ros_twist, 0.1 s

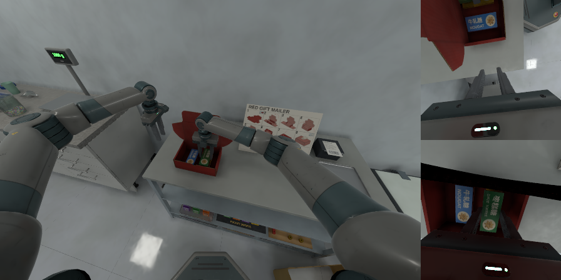R 653 27 62, 0 0 -100, -24 -97 0, 52. L 702 277 181, 0 0 -100, -97 25 0, 36. Base. Head 0 45. Camera 139 2 718, 70 0 -71, 0 -100 0

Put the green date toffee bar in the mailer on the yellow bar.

right_twist: {linear: {x: 0.001, y: -0.001, z: -0.045}, angular: {x: 0.00, y: 0.00, z: 0.00}}
right_gripper: {position: 0.049}
left_twist: {linear: {x: 0.000, y: 0.000, z: 0.000}, angular: {x: 0.00, y: 0.00, z: 0.00}}
left_gripper: {position: 0.036}
cmd_vel: {linear: {x: 0.000, y: 0.000}, angular: {z: 0.00}}
head: {pan: 0.00, tilt: 0.00}
